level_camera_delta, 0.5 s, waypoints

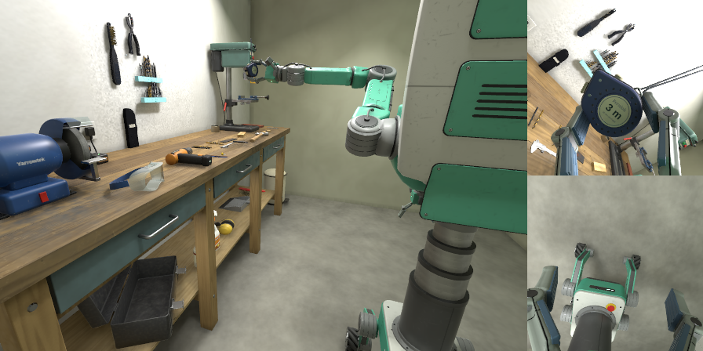R 717 533 1052, 0 100 0, 95 0 -31, 116. L -55 -99 1262, -88 -9 46, 23 -94 24, 64. Base. Camera 958, 1 31 95, 100 -3 0

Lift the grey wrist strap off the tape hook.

R500500500500500500500 L475658387471467523482 B500500500
